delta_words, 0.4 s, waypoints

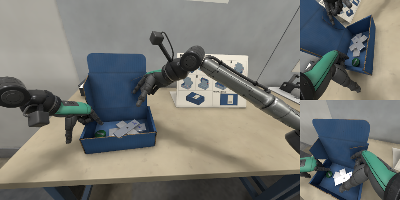R -37 216 366, -60 77 -23, -21 13 97, 69, tips 15 -12 123, 16 101 125, 6 43 74, -10 40 66, -22 39 59. L -210 324 296, 0 100 4, -67 3 -74, 69, tips 15 12 123, 15 -101 125, 6 -42 73, -10 -40 66, -21 -39 59. Base. Camera 379, 3 53 85, 100 -5 0

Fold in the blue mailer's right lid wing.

R right 43 down 9 near 18 tipaway 7 ccw 8 tipleft 2 open 1t500500500i501501500m500500500r500500500l500500500 L right 1 down 12 near 1 tipnear 2 open 2t500500500i501495498m500496509r500501499l500500500 B500500500
